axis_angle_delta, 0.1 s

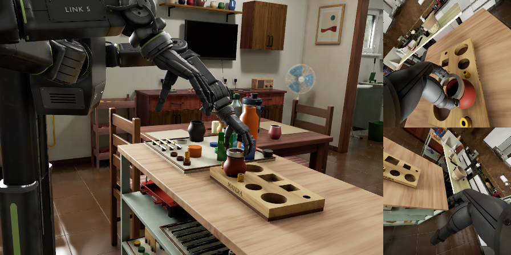R 361 -421 318, 0 0 -100, 98 -18 0, 81, tips 13 -10 103, 18 89 104, 3 90 105, -11 90 102, -24 88 86. L 570 -47 122, 0 1 -100, -75 66 0, 56, tips 13 -7 105, 20 -76 106, 5 -74 105, -8 -34 53, -18 -33 48. Base. Camera 307 -1086 426, 11 97 -21, 99 -10 4

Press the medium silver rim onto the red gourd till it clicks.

right position: 0.0 0.0 0.0; rotation: -0.89 -0.45 0.04 0.1
left position: 0.0 -0.1 -0.6; rotation: -0.61 0.79 0.02 0.3; gripper: 4.1; thumb: 0.0 -1.7 -0.2; index: -0.1 0.6 0.0; middle: 0.0 1.1 -0.2; ring: 0.0 0.0 -0.2; little: 0.1 0.0 -0.2
